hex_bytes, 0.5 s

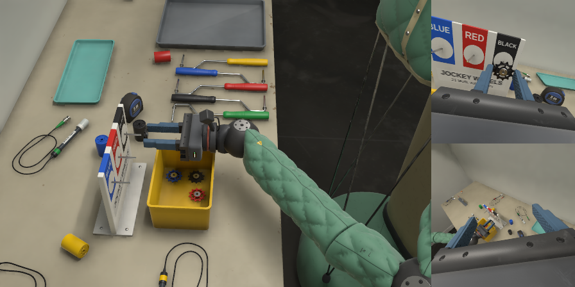R -80 394 1161, -62 40 -68, -73 3 68, 110. L -147 818 830, -100 1 5, 5 1 100, 40. Camera 1762, 0 71 70, 100 0 0

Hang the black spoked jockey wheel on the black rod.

8007FF8018018008000007FD7F6859801800800B9C
